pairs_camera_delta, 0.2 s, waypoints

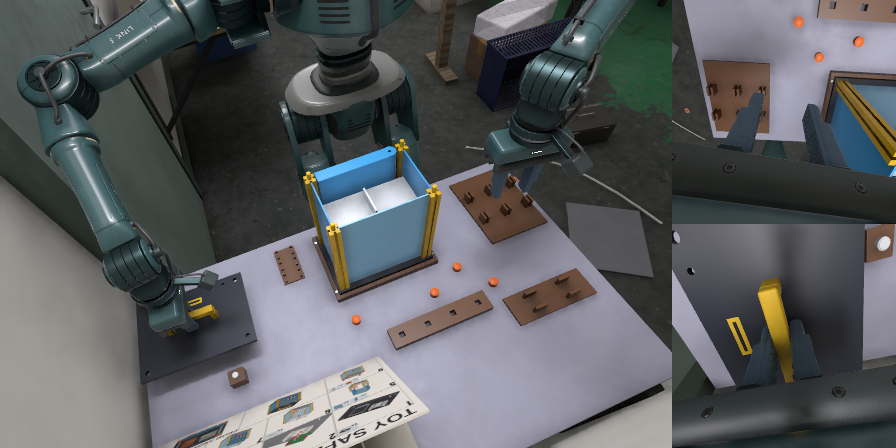R -273 180 743, 10 58 81, 34 75 -57, 14. L 298 -63 678, 10 57 81, -98 22 -3, 40. Base. Camera 768, -10 -58 -81

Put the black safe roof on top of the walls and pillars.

R: position x=-6 y=-32 z=-46 rotation rx=+0.2 ry=+0.0 rz=+0.0 grip=-14 | L: position x=+0 y=+0 z=+0 | base forward=+0 left=+0 turn_left=+0.0
